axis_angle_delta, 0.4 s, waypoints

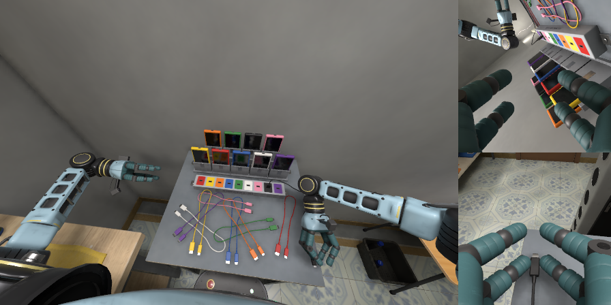R 235 -258 55, -87 -12 -49, -14 99 1, 11, tips 19 -15 130, 19 13 130, -19 13 130, -19 -12 129. L 407 323 155, 11 -97 -21, 58 23 -78, 42, tips 19 29 131, 19 -29 131, -19 -29 131, -19 29 131. Base. Camera 130 11 621, 66 8 -75, 13 -99 0

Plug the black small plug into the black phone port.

right position: 0.6 -0.2 -1.6; rotation: -0.12 0.92 -0.36 9.9; gripper: 1.6; thumb: 0.0 -0.2 0.2; index: 0.0 0.4 0.2; middle: 0.0 0.4 0.2; ring: 0.0 -0.5 0.2
left position: 0.1 0.0 -0.1; rotation: 0.32 0.95 0.04 0.1; gripper: 4.2; thumb: 0.0 0.0 0.0; index: 0.0 0.0 0.0; middle: 0.0 0.0 0.0; ring: 0.0 0.0 0.0
